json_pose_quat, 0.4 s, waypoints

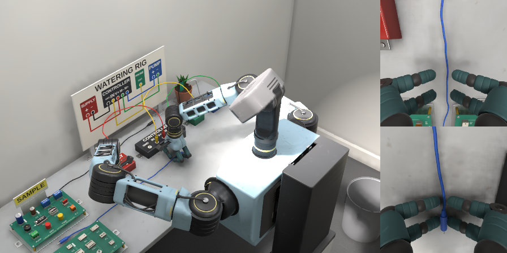R 546 -133 -7, 0 0 -100, 100 -5 0, 9, tips 19 -12 109, 19 13 109, -19 13 109, -19 -13 109. L 545 176 43, 0 0 -100, -100 0 0, 21, tips 19 19 109, 19 -19 109, -19 -19 109, -19 18 109. Base. Camera -481 855 1340, 53 -56 -64, -73 -68 -2
{"right": {"position": [0.546, -0.133, -0.007], "rotation": [0.001, -0.726, -0.688, 0.001], "gripper": 0.009, "thumb": [0.019, -0.012, 0.109], "index": [0.019, 0.013, 0.109], "middle": [-0.019, 0.013, 0.109], "ring": [-0.019, -0.013, 0.109]}, "left": {"position": [0.545, 0.176, 0.043], "rotation": [0.001, -0.706, 0.708, 0.001], "gripper": 0.021, "thumb": [0.019, 0.019, 0.109], "index": [0.019, -0.019, 0.109], "middle": [-0.019, -0.019, 0.109], "ring": [-0.019, 0.018, 0.109]}, "base": [0.000, 0.000, 0.000]}

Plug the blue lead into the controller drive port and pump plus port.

{"right": {"position": [0.546, -0.133, -0.008], "gripper": 0.000, "thumb": [0.019, -0.004, 0.109], "index": [0.019, 0.005, 0.109], "ring": [-0.019, -0.014, 0.109]}, "left": {"position": [0.546, 0.176, 0.043], "index": [0.019, -0.018, 0.109]}}
